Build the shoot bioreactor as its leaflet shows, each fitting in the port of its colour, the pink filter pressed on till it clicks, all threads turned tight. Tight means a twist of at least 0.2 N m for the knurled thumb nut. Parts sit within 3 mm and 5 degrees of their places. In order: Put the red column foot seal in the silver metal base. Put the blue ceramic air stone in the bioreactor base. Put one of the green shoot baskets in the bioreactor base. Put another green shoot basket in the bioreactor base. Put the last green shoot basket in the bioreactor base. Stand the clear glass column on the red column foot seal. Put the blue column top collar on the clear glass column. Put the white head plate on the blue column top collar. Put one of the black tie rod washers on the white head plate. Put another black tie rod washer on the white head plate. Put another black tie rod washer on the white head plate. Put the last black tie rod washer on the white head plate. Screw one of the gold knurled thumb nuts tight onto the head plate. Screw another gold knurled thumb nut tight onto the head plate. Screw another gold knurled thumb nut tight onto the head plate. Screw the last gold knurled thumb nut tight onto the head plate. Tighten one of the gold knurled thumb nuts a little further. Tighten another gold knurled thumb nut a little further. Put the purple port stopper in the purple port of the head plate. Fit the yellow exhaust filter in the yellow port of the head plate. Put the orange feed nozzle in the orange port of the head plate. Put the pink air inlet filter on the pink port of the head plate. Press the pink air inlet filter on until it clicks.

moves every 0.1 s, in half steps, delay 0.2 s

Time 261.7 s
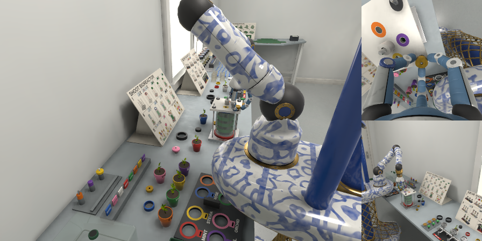C529 R561600463500600501552501414029t500477647i519511646m481511646e513500408

R500498500500382500500i501500500
R500498500500382500500m499500500
R500498500502382499500
R498500501502382499500
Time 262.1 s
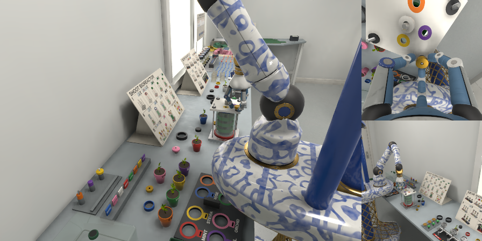C529 R561600463500600500598500482031t500476647i520512647m480512646e526490406

R500500500499384498500
R500498500499384498500e554478498
R500498500500382500500
R500500500500382500500
